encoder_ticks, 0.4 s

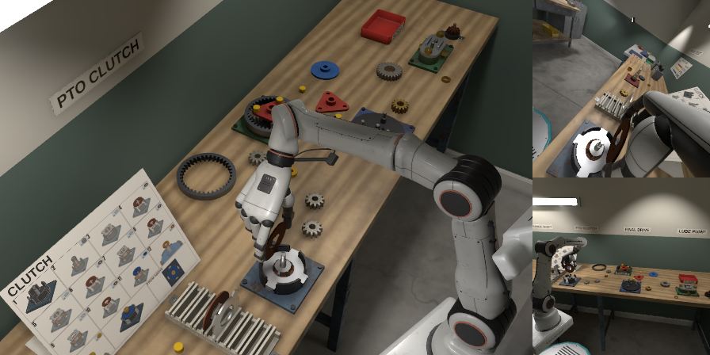R joints -13 14 89 4 105 -133, 492 241 150, -9 -1 -100, -33 94 2, 68, tips 22 5 176, 21 126 178, 9 63 94, -14 59 84, -30 58 76. Torso joints 399. Base. Camera -159 778 1275, 53 -42 -73, -62 -78 0
1896,2207,3065,2098,3246,531,68,22,5,176,21,126,178,9,63,94,-14,59,84,-30,58,76,399,0,0,2048

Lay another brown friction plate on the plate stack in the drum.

1904,2171,3112,2093,3245,522,53,22,11,177,22,120,178,9,63,94,-15,59,84,-30,58,76,399,0,0,2048
